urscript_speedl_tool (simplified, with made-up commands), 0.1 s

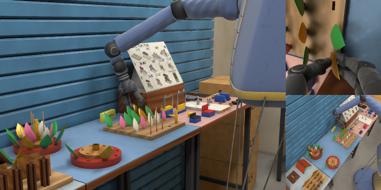R -36 468 2025, 37 93 -4, -77 33 55, 3, tips 0 -15 177, 15 10 178, -15 11 178. Base. Camera 503, 0 19 98, 100 1 0

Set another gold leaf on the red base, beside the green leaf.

speedl(in_tool([-0.003, -0.004, -0.019, 0.00, 0.00, 0.00]), a=5)
rq_move(255)
set_thumb([0.000, 0.012, -0.007])
set_index([0.000, -0.017, -0.006])
set_middle([0.000, -0.015, -0.006])
set_base([0.000, 0.000, 0.00])
